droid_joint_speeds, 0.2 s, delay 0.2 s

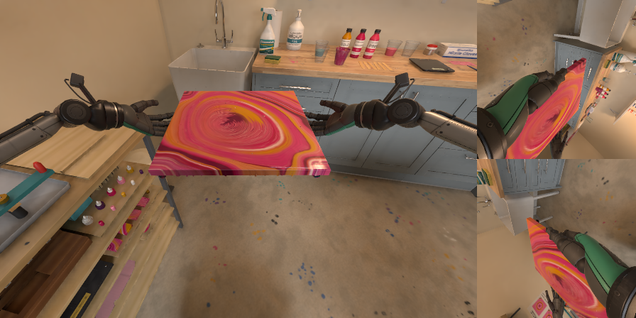R joints 72 65 -72 96 106 -26 123, 634 -193 223, 52 84 14, 43 -11 -90, 15, tips 69 88 87, 30 114 118, 5 122 125, -19 114 119, -42 97 103. L joints 58 61 -54 95 99 -33 124, 634 187 221, 50 -85 14, -43 -11 89, 16, tips 69 -87 87, 30 -114 118, 5 -122 125, -19 -115 119, -42 -97 103. Torso joints 279. Base. Head 0 38. Camera 126 -1 489, 73 0 -68, 0 -100 0

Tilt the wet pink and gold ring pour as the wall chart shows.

[0.00, 0.04, 0.00, 0.04, 0.00, 0.01, 0.00, 0.86, 0.000, 0.000, 0.000, 0.000, 0.000, 0.000, 0.000, 0.000, 0.000, 0.000, 0.000, 0.000, 0.000, 0.000, 0.000, 0.00, 0.03, 0.00, 0.05, -0.03, 0.02, 0.04, 0.85, 0.000, 0.000, 0.000, 0.000, 0.000, 0.000, 0.000, 0.000, 0.000, 0.000, 0.000, 0.000, 0.000, 0.000, 0.000, 0.000, 0.038, -0.010, 0.02, 0.00, 0.00]
